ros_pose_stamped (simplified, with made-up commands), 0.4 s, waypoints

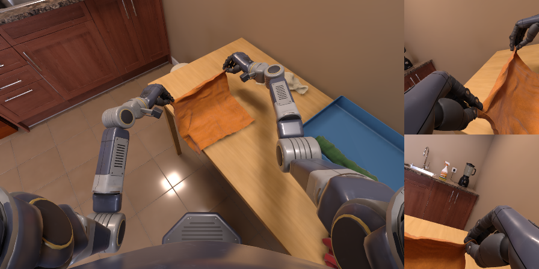R 748 -107 977, 36 50 -79, 79 29 54, 0, tips 14 48 121, 19 56 126, 3 54 125, -13 49 122, -27 51 109. L 567 129 978, 35 -39 -85, -90 12 -42, 0, tips 16 -48 123, 25 -52 126, 4 -44 124, -12 -46 122, -28 -49 110. Base. Head 0 60. Camera 101 0 1522, 50 0 -87, 0 -100 0
right_pose: {position: {x: 0.7483, y: -0.1071, z: 0.9771}, orientation: {x: 0.499, y: 0.804, z: 0.324, w: 0.023}}
right_gripper: {position: 0.0000}
right_thumb: {thumb_x: 0.0138, thumb_y: 0.0478, thumb_z: 0.1215}
right_index: {index_x: 0.0194, index_y: 0.0556, index_z: 0.1255}
right_middle: {middle_x: 0.0034, middle_y: 0.0542, middle_z: 0.1250}
right_ring: {ring_x: -0.0128, ring_y: 0.0490, ring_z: 0.1220}
right_little: {little_x: -0.0275, little_y: 0.0511, little_z: 0.1093}
left_pose: {position: {x: 0.5667, y: 0.1292, z: 0.9776}, orientation: {x: -0.606, y: 0.748, z: -0.272, w: 0.013}}
left_gripper: {position: 0.0000}
left_thumb: {thumb_x: 0.0160, thumb_y: -0.0482, thumb_z: 0.1226}
left_index: {index_x: 0.0254, index_y: -0.0520, index_z: 0.1263}
left_middle: {middle_x: 0.0038, middle_y: -0.0442, middle_z: 0.1239}
left_ring: {ring_x: -0.0123, ring_y: -0.0465, ring_z: 0.1218}
left_little: {little_x: -0.0279, little_y: -0.0492, little_z: 0.1096}
base: {forward: 0.0000, left: 0.0000, turn_left: 0.000}
head: {pan: 0.000, tilt: 1.045}

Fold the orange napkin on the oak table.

right_pose: {position: {x: 0.7366, y: -0.1141, z: 0.9807}, orientation: {x: 0.492, y: 0.808, z: 0.323, w: 0.020}}
right_thumb: {thumb_x: 0.0183, thumb_y: 0.0661, thumb_z: 0.1122}
right_index: {index_x: 0.0201, index_y: 0.0401, index_z: 0.1194}
right_middle: {middle_x: 0.0050, middle_y: 0.0466, middle_z: 0.1217}
right_ring: {ring_x: -0.0128, ring_y: 0.0494, ring_z: 0.1220}
right_little: {little_x: -0.0275, little_y: 0.0515, little_z: 0.1094}
left_pose: {position: {x: 0.5577, y: 0.1240, z: 0.9808}, orientation: {x: -0.610, y: 0.744, z: -0.272, w: 0.014}}
left_thumb: {thumb_x: 0.0182, thumb_y: -0.0715, thumb_z: 0.1101}
left_index: {index_x: 0.0190, index_y: -0.0343, index_z: 0.1186}
left_middle: {middle_x: 0.0047, middle_y: -0.0391, middle_z: 0.1207}
base: {forward: 0.0001, left: 0.0000, turn_left: 0.000}
